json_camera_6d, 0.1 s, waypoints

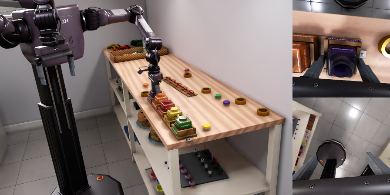R -326 -76 1046, 10 93 36, -70 32 -64, 110. L 57 -30 1655, 10 93 37, -26 -33 91, 73. Base. Camera 639, -10 -93 -36
{"right": {"position": [-0.326, -0.076, 1.046], "rotation": [0.707, 0.194, -0.680, -0.700, 0.323, -0.637], "gripper": 0.110}, "left": {"position": [0.057, -0.030, 1.655], "rotation": [-0.962, 0.181, -0.206, -0.257, -0.333, 0.907], "gripper": 0.073}, "base": [0.000, 0.000, 0.000]}

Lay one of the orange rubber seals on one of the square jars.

{"right": {"position": [-0.325, -0.076, 1.046], "rotation": [0.707, 0.193, -0.680, -0.700, 0.324, -0.636], "gripper": 0.110}, "left": {"position": [0.056, -0.045, 1.649], "rotation": [-0.959, 0.183, -0.215, -0.266, -0.332, 0.905], "gripper": 0.073}, "base": [0.000, 0.000, 0.000]}
